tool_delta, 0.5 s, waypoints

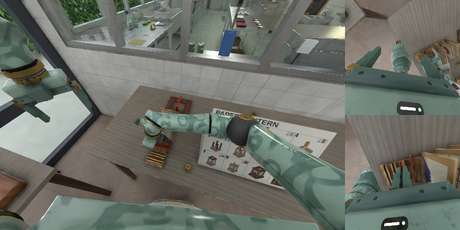R -101 542 261, -15 99 5, 29 -1 96, 4. L -338 276 250, 0 100 0, 87 0 50, 110. Base. Camera 1413, 0 77 64, 100 0 0

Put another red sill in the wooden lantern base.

R430516414500500500496 L500500500500500501500 B500500500
